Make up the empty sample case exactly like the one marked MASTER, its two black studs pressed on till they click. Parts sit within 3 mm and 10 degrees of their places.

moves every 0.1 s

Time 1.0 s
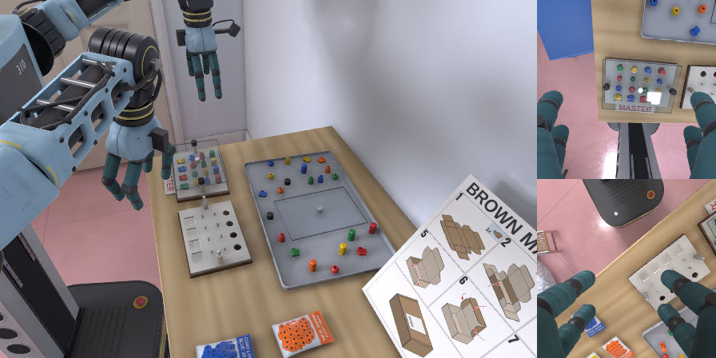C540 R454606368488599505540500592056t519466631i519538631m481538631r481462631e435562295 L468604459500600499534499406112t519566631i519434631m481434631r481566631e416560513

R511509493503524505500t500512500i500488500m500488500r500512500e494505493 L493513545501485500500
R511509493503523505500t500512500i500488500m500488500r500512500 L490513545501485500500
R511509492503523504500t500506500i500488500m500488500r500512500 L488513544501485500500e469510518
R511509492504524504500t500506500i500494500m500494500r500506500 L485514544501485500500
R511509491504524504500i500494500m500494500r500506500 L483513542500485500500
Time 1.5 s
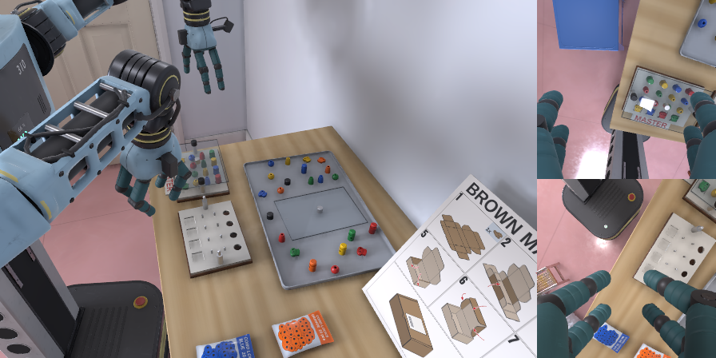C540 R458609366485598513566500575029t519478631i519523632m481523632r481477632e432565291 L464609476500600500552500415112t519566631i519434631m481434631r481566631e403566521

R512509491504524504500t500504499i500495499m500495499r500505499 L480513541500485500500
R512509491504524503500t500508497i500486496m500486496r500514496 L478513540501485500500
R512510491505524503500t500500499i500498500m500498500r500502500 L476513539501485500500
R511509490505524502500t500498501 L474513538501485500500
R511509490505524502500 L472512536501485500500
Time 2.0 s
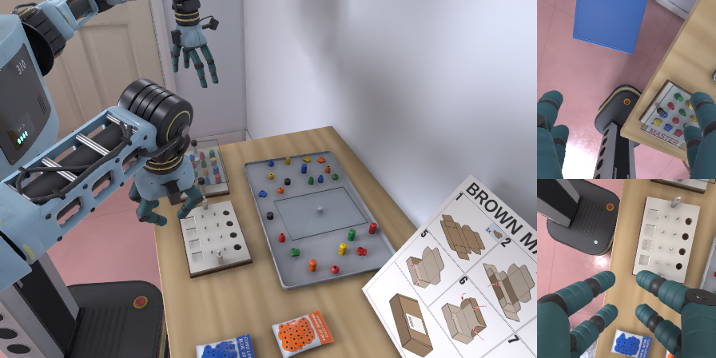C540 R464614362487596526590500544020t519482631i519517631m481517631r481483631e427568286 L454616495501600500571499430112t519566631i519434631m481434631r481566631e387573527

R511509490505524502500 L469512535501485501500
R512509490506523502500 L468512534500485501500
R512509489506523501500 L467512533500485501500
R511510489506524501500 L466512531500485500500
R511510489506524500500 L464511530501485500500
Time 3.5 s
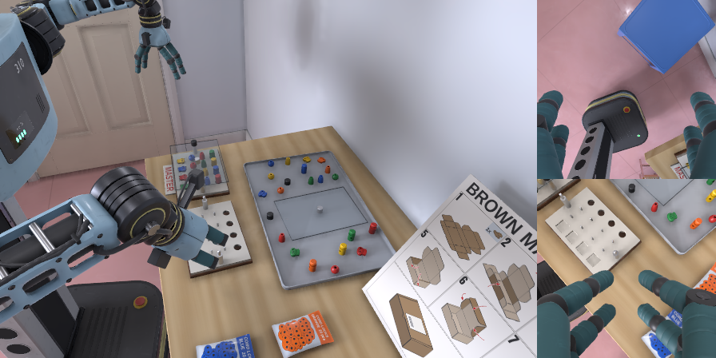C540 R478624351521587545590500457022t519481631i519519631m481519631r481481631e409576276 L424626523500600500595500470112t519566631i519434631m481434631r481566631e349587521

hold
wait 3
L499499500
L498499500
hold
R498499499
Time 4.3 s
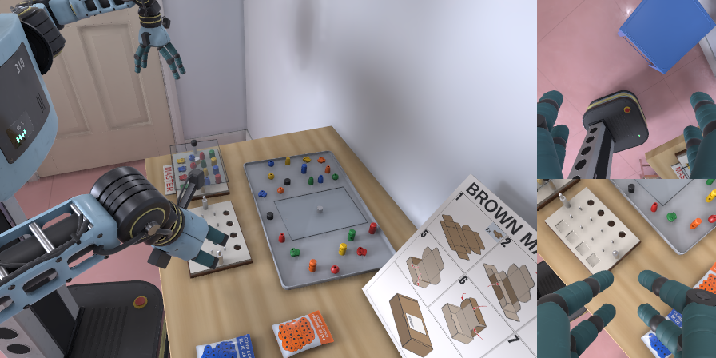C540 R478624351521587545591500457022t519481631i519519631m481519631r481481631e408576276 L424626523500600500595500470112t519566631i519434631m481434631r481566631e349587521

L499499499
hold
hold
R499499500
R499495500e501495499 L499495500e501495501
R499487500e500487500 L499487500e500487500
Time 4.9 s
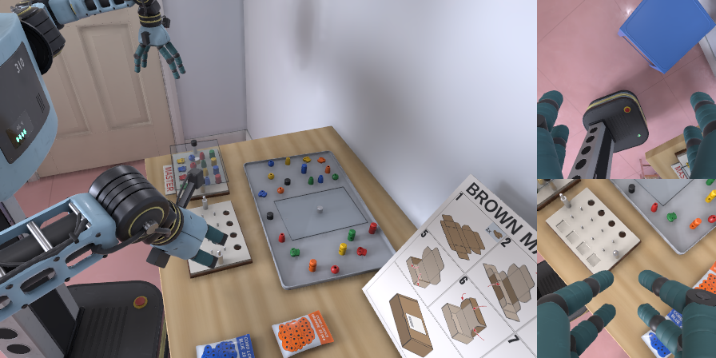C540 R478623351521587545591500457022t519481631i519519631m481519631r481481631e408576276 L424625523500600500595500470112t519566631i519434631m481434631r481566631e349587521

R499477500e500478500 L499477500e500478500
R499470500e500472500 L499469499e500472500
R499465499e500469500 L499465499e501469501
R499467499e500470500 L499466499e501470501
R499470500e500473500 L499470500e501473500
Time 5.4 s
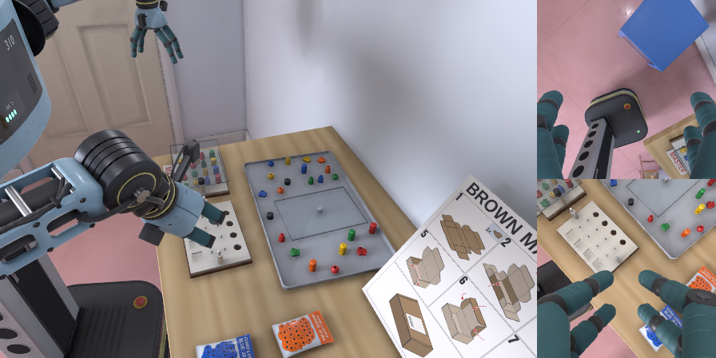C540 R478611350521587545591500457022t519481631i519519631m481519631r481481631e408565276 L424613523500600500595500470112t519566631i519434631m481434631r481566631e349576521

R499472500e500473500 L499472500e500473500
R499474500e500472500 L499474500e500472500
R499478500e500473500 L499479499e499473499
L499487499e499481500
R499494499 Le500490500
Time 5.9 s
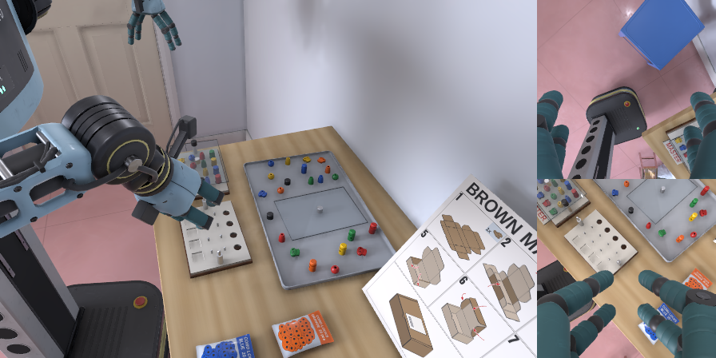C540 R478602351521587545591500458022t519481631i519519631m481519631r481481631e408555276 L424604523500600500595500470112t519566631i519434631m481434631r481566631e349565521

hold
hold
L499499500
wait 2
B502502503
B507510514
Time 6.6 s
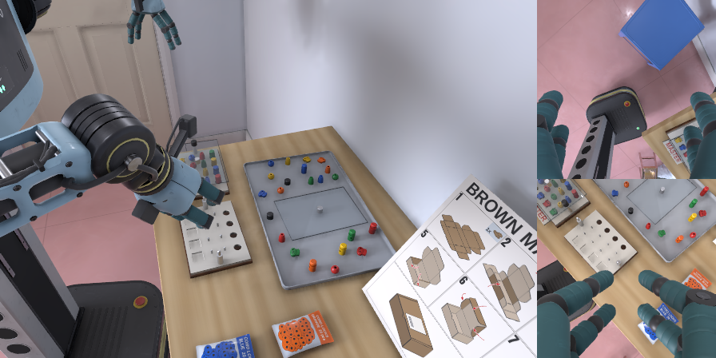C540 R478602351521587545591500458022t519481631i519519631m481519631r481481631e409554276 L423604523500600500595500470112t519566631i519434631m481434631r481566631e349565521

R500500501 B514522529
B521534543
B526543554
B529548561
B530550564
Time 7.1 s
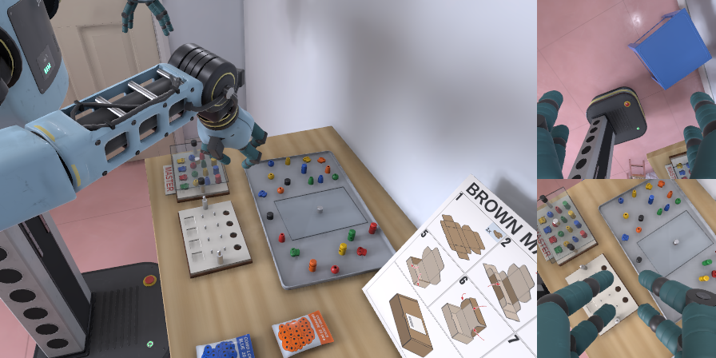C540 R494602392513587548597500474022t519481631i519519631m481519631r481481631e439554306 L411604553500600500599501487112t519566631i519434631m481434631r481566631e338565537

B529549563
B526544556
B521535546
B515525533
B508513517
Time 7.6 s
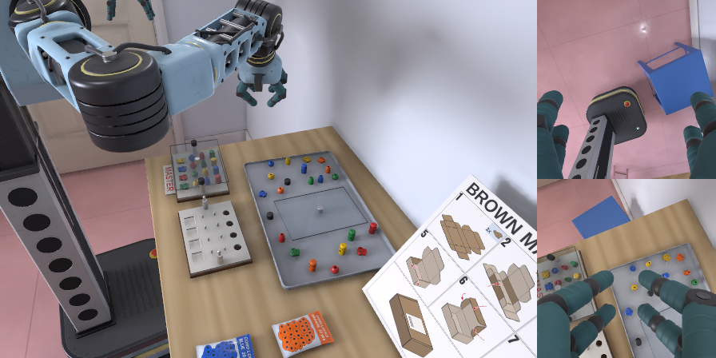C540 R503602441503587549600500493022t519481631i519519631m481519631r481481631e465554345 L390605582500600500600500506112t519566631i519434631m481434631r481566631e321565552

hold
hold
hold
hold
hold
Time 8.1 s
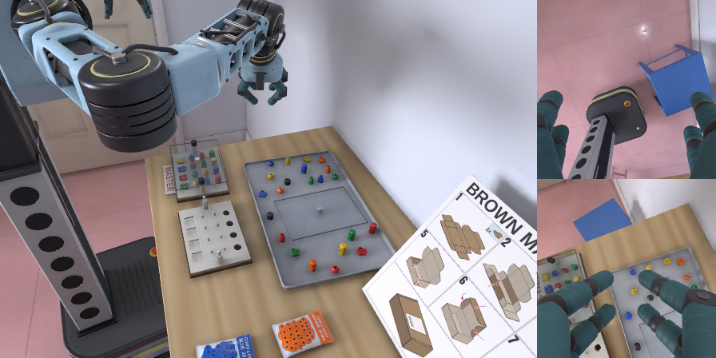C540 R503602441503587550600500494022t519481631i519519631m481519631r481481631e466554347 L389604582500600500600500507112t519566631i519434631m481434631r481566631e321565553

hold
hold
hold
hold
hold
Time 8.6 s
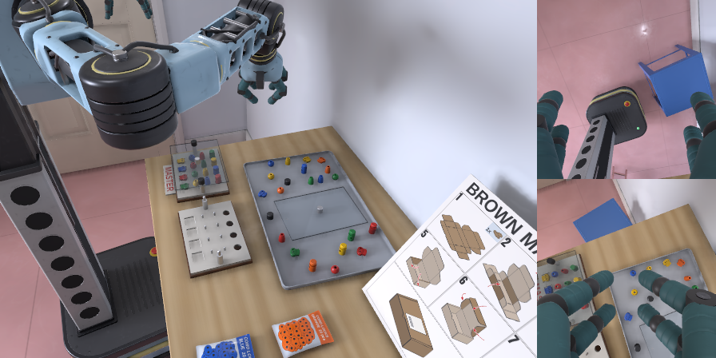C540 R503602442503587550600500494022t519481631i519519631m481519631r481481631e466554347 L389604582500600500600500507112t519566631i519434631m481434631r481566631e321565553

hold
hold
R502499500
R515499504500499500500
R532501509500498500500
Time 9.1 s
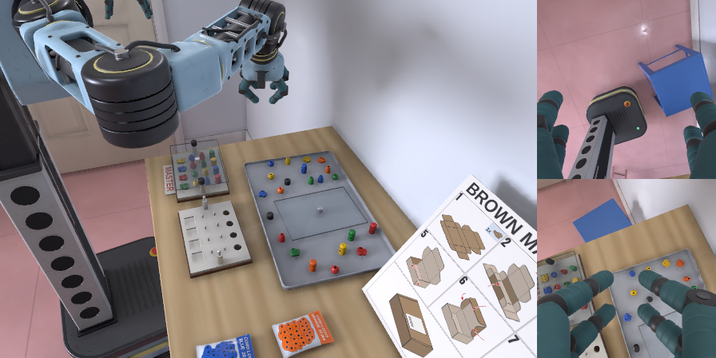C540 R504602442503587549600500494022t519481631i519519631m481519631r481481631e467554348 L389604582500600500600500507112t519566631i519434631m481434631r481566631e321565553

R546505514500498500500
R554511516500497499500
R552523516501497499500
R544535514501497499500
R532548509501497499500e519511527
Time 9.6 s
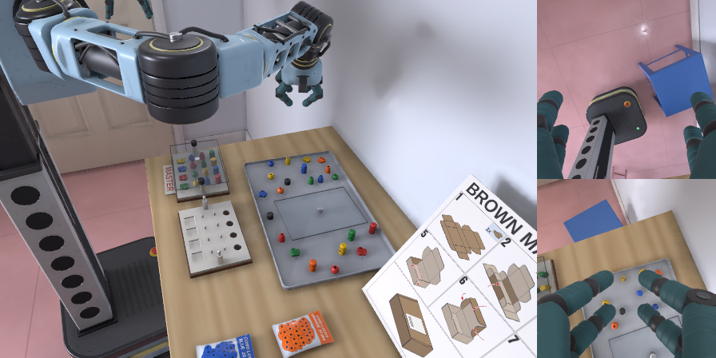C540 R523607448500587550600501498022t519481631i519519631m481519631r481481631e478555360 L389604583500600500600500507112t519566631i519434631m481434631r481566631e321565553

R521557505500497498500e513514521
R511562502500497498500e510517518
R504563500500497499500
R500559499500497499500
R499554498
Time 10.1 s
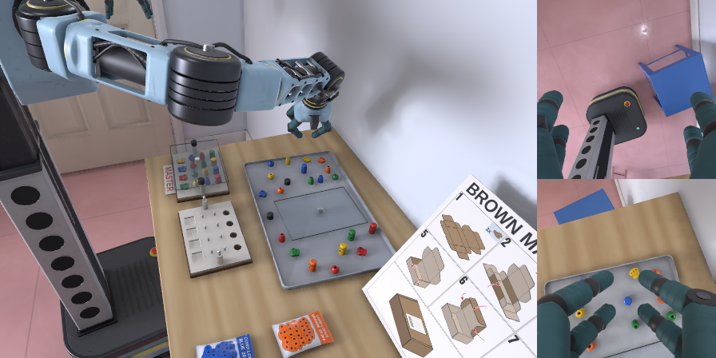C540 R530631450497587550600501504022t519481631i519519631m481519631r481481631e483562368 L389604582500600500600500507112t519566631i519434631m481434631r481566631e321565553

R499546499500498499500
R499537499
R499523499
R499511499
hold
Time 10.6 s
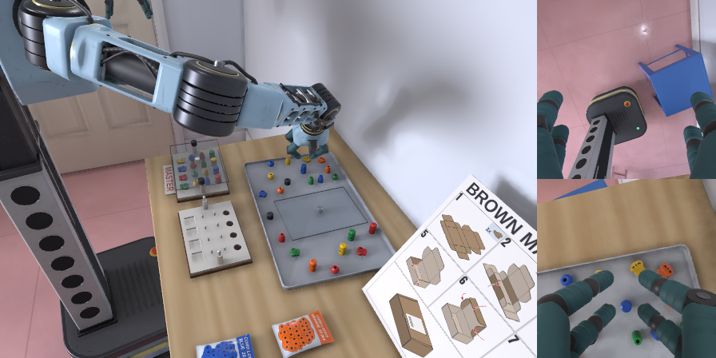C540 R530647450497587550600501506022t519481631i519519631m481519631r481481631e484568372 L389604582500600500600500507112t519566631i519434631m481434631r481566631e321565553

hold
hold
R492494496501495500500
R486490492501491500500
R483495491500488500500
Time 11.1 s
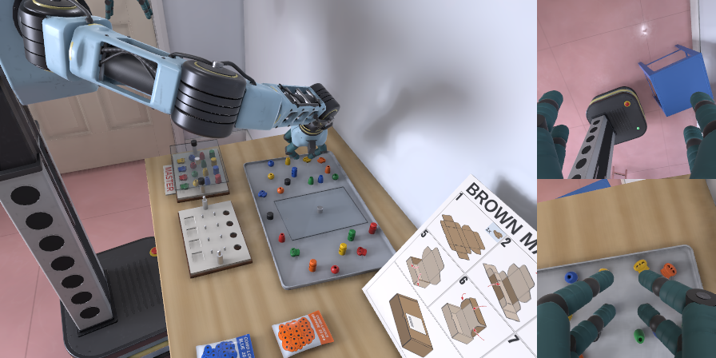C540 R528646449495586550599500510022t519481631i519519631m481519631r481481631e483567370 L389604583500600500600500507112t519566631i519434631m481434631r481566631e321565553

R485503492500489500500
R489507495
R495505497500496500500
hold
R499500499
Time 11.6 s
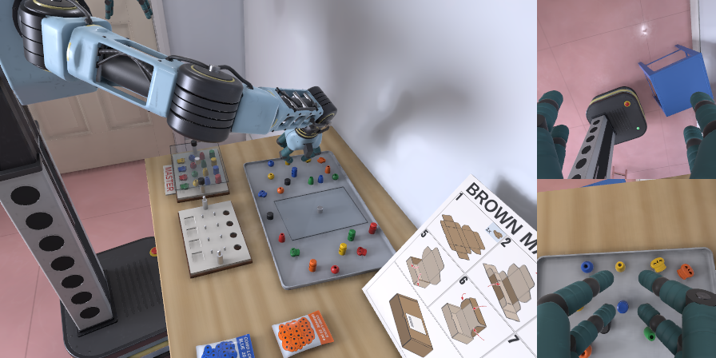C540 R524647447490587549598500520022t519481631i519519631m481519631r481481631e482568369 L389604582500600500600500507112t519566631i519434631m481434631r481566631e321565553

hold
hold
R497504499
R495508499e502500503
R495513499
R497514499
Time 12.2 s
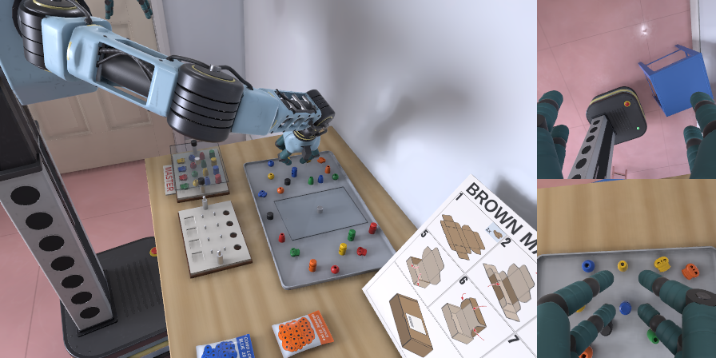C540 R523650447490587549598500520022t519481631i519519631m481519631r481481631e482568369 L389604582500600500600500507112t519566631i519434631m481434631r481566631e321565553

R498515500
R499514500
R499510499
hold
hold
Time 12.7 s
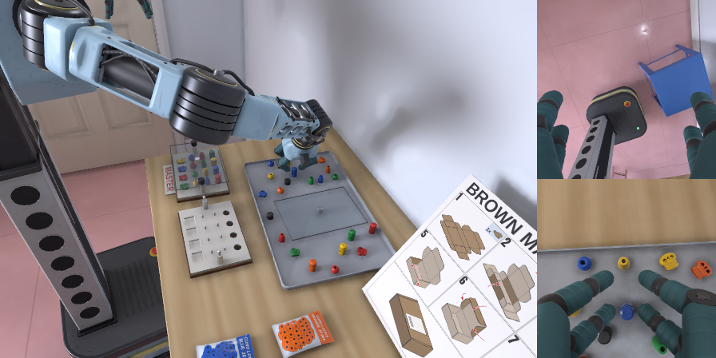C540 R523655447490587549598500520022t519481631i519519631m481519631r481481631e483570371 L389604582500600500600500507112t519566631i519434631m481434631r481566631e321565553

hold
Rt500505500i500494500m500494500r500506500
hold
Rt500505500i500494500m500494500r500506500
Rt500505500i500494500m500494500r500506500
Rt500505500i500494500m500499500r500501500
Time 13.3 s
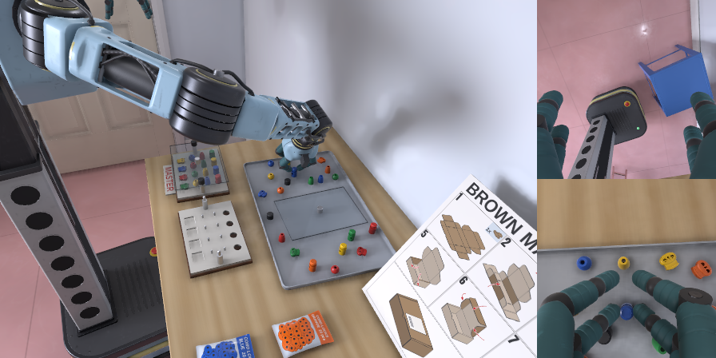C540 R523655447490587549598500520009t519487631i519512631m481514632r481486632e483570371 L389604582500600500600500507112t519566631i519434631m481434631r481566631e321565553

Rt500505500i500494500
Rt500506500i500494500
Rt500505500m500499499r500501499
Rt500502499i500496498m500493498r500507498
R499493499t500504497i500492495m500488496r500512496
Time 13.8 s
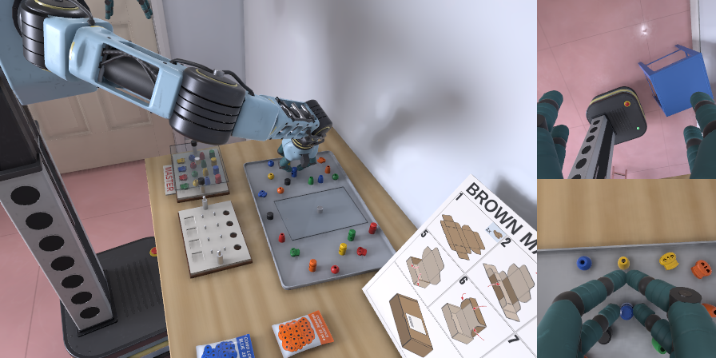C540 R523655447490587549598500520000t519493632i519507632m481514632r481486632e483570371 L389604582500600500600500507112t519566631i519434631m481434631r481566631e321565553

R499485498500501500500t500501498i500496497m500492497r500507497
R496474494500503500500
R491467487500505500500
R482469474500508500500r500507498
R474476460500510500500
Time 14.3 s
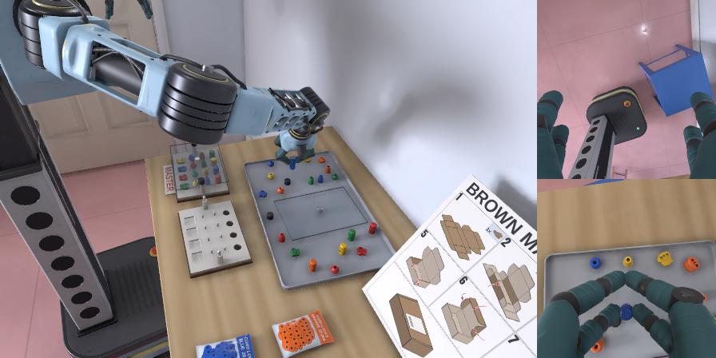C540 R521645443493587549599499515000t519492630i519506630m481513631r481487631e479565363 L389604583500600500600500507112t519566631i519434631m481434631r481566631e321565553

R468486451500511501500
R465492447501511501500m500494498
R464497446501511501500
R464499446500511501500
R464500446500512501500
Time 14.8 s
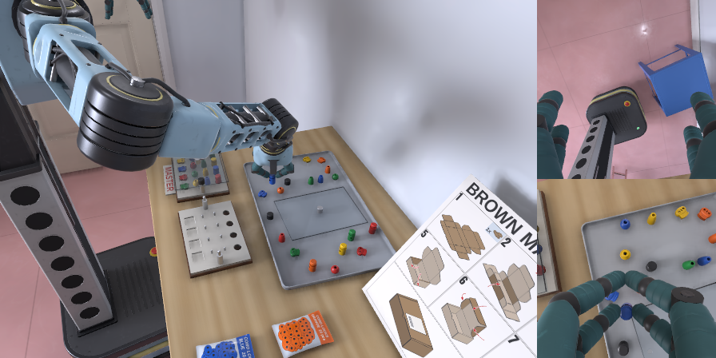C540 R507641422501587550600499498000t519492630i519506630m481513631r481487632e461560343 L389604582500600500600500507112t519566631i519434631m481434631r481566631e321565553

R464500446500512501500e442487470
R464502446500512501500e441488473
R464505447500511501500e441489479
R467509452500510501500
R472514459500509501500
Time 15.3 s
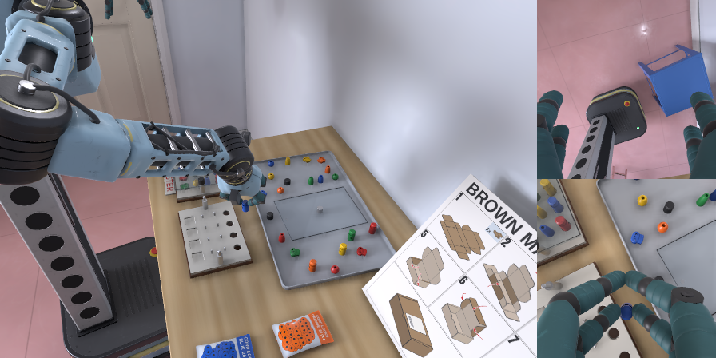C540 R493643400510586549598500482000t519492630i519506630m481513631r481487632e437555332 L389604582500600500600500507112t519566631i519434631m481434631r481566631e321565553

R481520471500507500500
R489523483500506500500
R495518492
hold
hold
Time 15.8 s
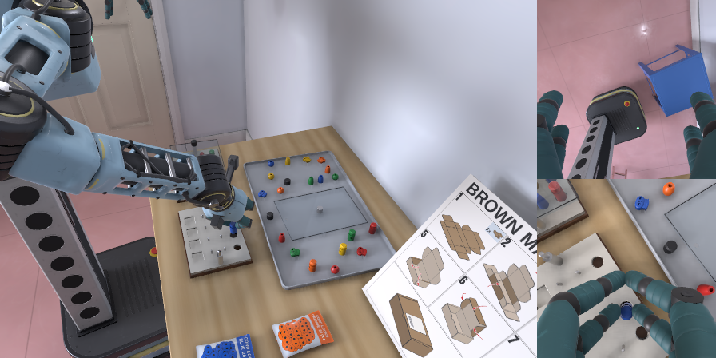C540 R488650393513586549597500474000t519492630i519506630m481513631r481487632e432554332 L389604582500600500600500507112t519566631i519434631m481434631r481566631e321565553

hold
hold
hold
R500503500
R500505500
R500507499
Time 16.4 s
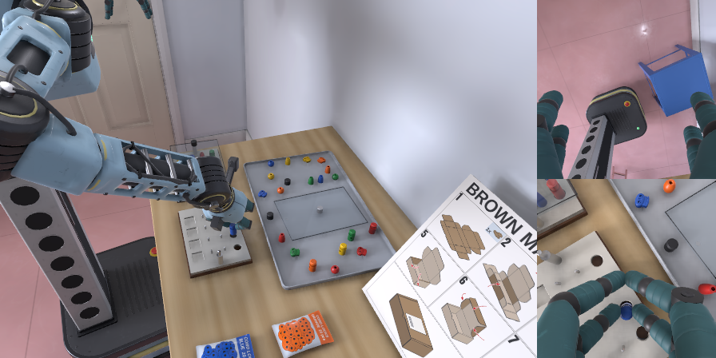C540 R488651393513586549597500474000t519492630i519506630m481513631r481487632e433554332 L389604582500600500600500507112t519566631i519434631m481434631r481566631e321565553

R500507499
R500507500
R499507500
hold
hold
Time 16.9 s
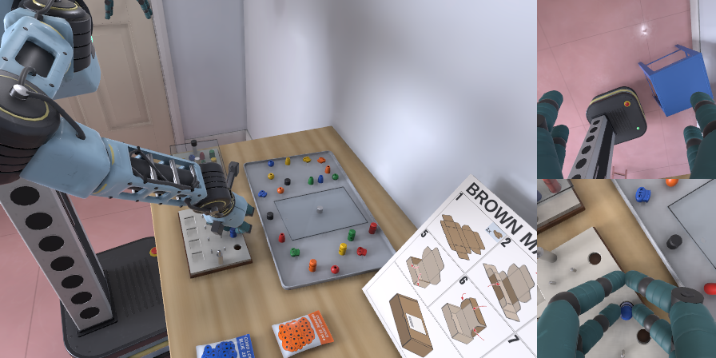C540 R488654393513586549597500474000t519492630i519506630m481513631r481487632e435555332 L389604582500600500600500507112t519566631i519434631m481434631r481566631e321565553

hold
hold
Rt500501500i500498499m500495498r500506498
Rt500497500i500504500m500499499r500502499
Rt500492500i500510500m500503499r500497499
Rt500491501i500511501m500504500r500496500
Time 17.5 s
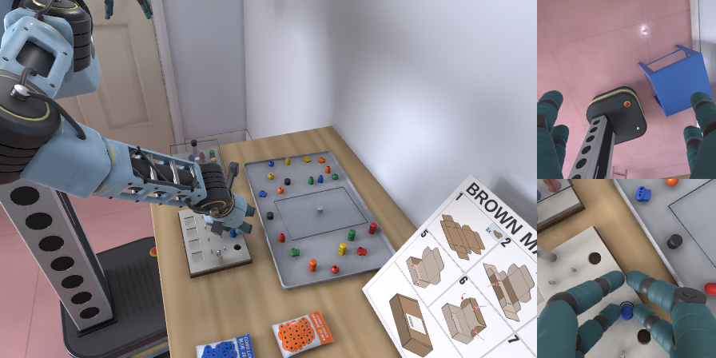C540 R488654393513586549597500474000t519491630i519507630m481514631r481487632e435555332 L389604582500600500600500507112t519566631i519434631m481434631r481566631e321565553

Rm500504500r500496500
Rr500497500
Rr500499500
hold
R500496500
R500490500
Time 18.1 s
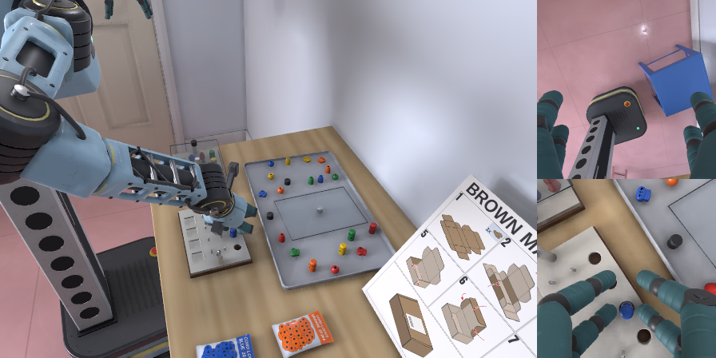C540 R488654393513586549597500474018t519483631i519517631m481518631r481482631e435555332 L389604582500600500600500507112t519566631i519434631m481434631r481566631e321565553

R506481500500502500500
R517473500500506500500
R534473502500509500500
R550479503500512500500
R562488503500514500500
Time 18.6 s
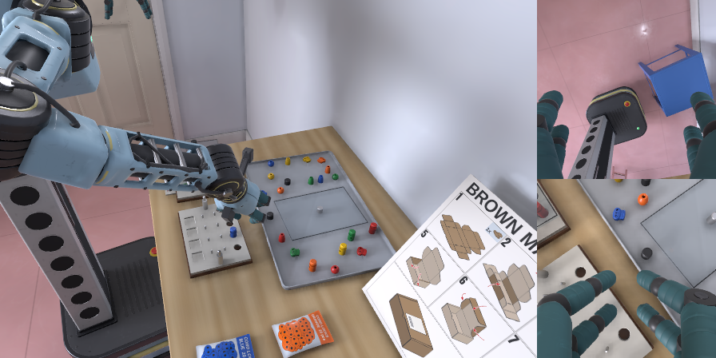C540 R497645393517587547594500466018t519483631i519517631m481518631r481483631e435554332 L389604582500600500600500507112t519566631i519434631m481434631r481566631e321565553

R569494504500516500500
R572497504500516500500
R572498504500516500500
R572499504500516499500
R571499504499516499500
